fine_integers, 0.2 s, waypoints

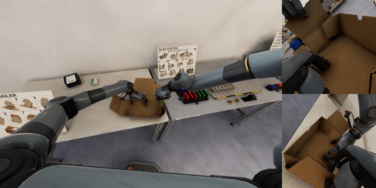R 539 -117 136, 20 -18 -96, 9 98 -17, 0, tips 18 30 107, 24 47 107, 6 45 63, -13 42 57. L 575 52 16, 1 -4 -100, -3 100 -4, 96, tips 16 13 122, 29 -105 124, 6 -103 124, -18 -107 121. Base. Head 4 50. Camera 124 6 666, 65 4 -76, 6 -100 0
53938,-11698,13606,1116,29167,-2623,0,1770,2965,10747,2391,4662,10740,560,4525,6314,-1345,4183,5725,57534,5164,1581,-511,31313,-623,9600,1604,1317,12155,2898,-10518,12378,560,-10305,12395,-1798,-10690,12121,0,0,0,645,8675

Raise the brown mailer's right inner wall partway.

54164,-13436,13006,963,29326,-1442,479,1768,2509,10745,2441,5118,10834,560,4475,6350,-1352,4194,5746,57249,5241,383,-478,31470,-452,9575,1730,1173,12230,2901,-10518,12373,560,-10666,12446,-1839,-10642,12130,-1,-1,6,636,8676
